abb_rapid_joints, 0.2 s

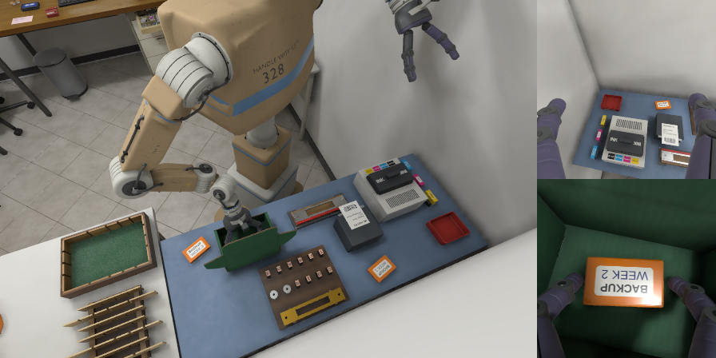R joints -24 46 -51 113 46 -52 137, 215 -366 20, 49 -21 -84, -39 -92 0, 92, tips 0 -55 146, 0 54 147. L joints 124 31 -82 139 -84 -21 -89, 428 121 530, 80 -31 -51, -36 -93 0, 126, tips 0 75 146, 0 -74 147. Torso joints 693. Base. Camera 450 -566 941, -31 42 -85, 81 59 0
T_ROB_R: MoveAbsJ [-24.1,45.7,-50.6,113.5,46.2,-51.5,136.6], vmax, fine, tool0;
T_ROB_R: g_MoveTo 91.7;
T_ROB_R: Set_thumb [0.0,-54.8,146.2];
T_ROB_R: Set_index [0.0,53.5,146.9];
T_ROB_L: MoveAbsJ [124.4,31.3,-82.3,139.1,-83.6,-21.2,-89.0], vmax, fine, tool0;
T_ROB_L: g_MoveTo 126.1;
T_ROB_L: Set_thumb [0.0,74.6,146.0];
T_ROB_L: Set_index [0.0,-74.1,146.5];
Set_torso [693.2];
Set_base [0.0,0.0,0.0];

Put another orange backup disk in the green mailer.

T_ROB_R: MoveAbsJ [-24.7,46.3,-50.5,116.2,48.6,-52.8,134.1], vmax, fine, tool0;
T_ROB_R: g_MoveTo 91.5;
T_ROB_R: Set_thumb [0.0,-54.5,146.2];
